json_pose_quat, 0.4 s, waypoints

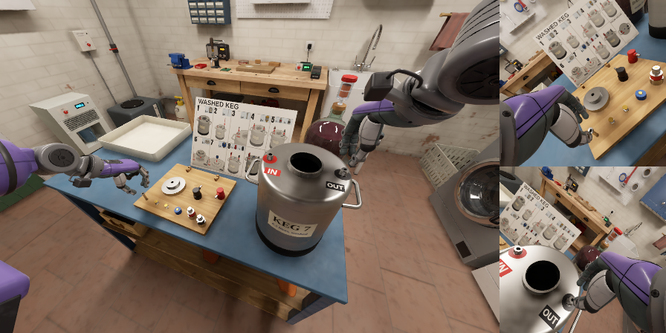R 494 -85 310, 0 0 -100, 98 17 0, 20, tips 15 29 125, 24 64 125, 6 64 125, -10 40 66. L 407 503 86, 0 0 -100, -98 20 0, 23, tips 15 -28 125, 24 -66 126, 6 -66 125, -10 -40 66. Base. Head 18 43. Camera 176 27 523, 70 23 -68, 32 -95 0
{"right": {"position": [0.494, -0.085, 0.310], "rotation": [0.000, -0.643, -0.766, 0.003], "gripper": 0.020, "thumb": [0.015, 0.029, 0.125], "index": [0.024, 0.064, 0.125], "middle": [0.006, 0.064, 0.125], "ring": [-0.010, 0.040, 0.066]}, "left": {"position": [0.407, 0.503, 0.086], "rotation": [0.000, 0.634, -0.773, 0.001], "gripper": 0.023, "thumb": [0.015, -0.028, 0.125], "index": [0.024, -0.066, 0.126], "middle": [0.006, -0.066, 0.125], "ring": [-0.010, -0.040, 0.066]}, "base": [0.000, 0.000, 0.000], "head": [0.322, 0.743]}

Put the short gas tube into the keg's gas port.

{"right": {"position": [0.502, -0.085, 0.294], "rotation": [0.001, -0.642, -0.766, -0.002], "index": [0.023, 0.065, 0.125], "middle": [0.006, 0.065, 0.125]}, "left": {"position": [0.407, 0.503, 0.078], "rotation": [-0.001, 0.635, -0.773, 0.000], "gripper": 0.024}, "base": [-0.001, 0.000, 0.000]}
